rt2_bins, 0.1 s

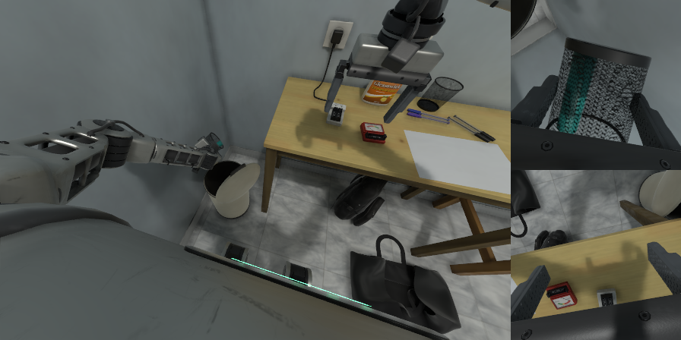R 455 -98 935, 0 0 -100, 0 100 0, 110. L 551 376 562, 71 42 -57, 19 66 73, 81. Camera 107 20 1163, 52 16 -84, 29 -96 0

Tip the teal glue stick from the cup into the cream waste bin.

0 128 128 128 128 128 128 0 124 131 122 130 131 124 88
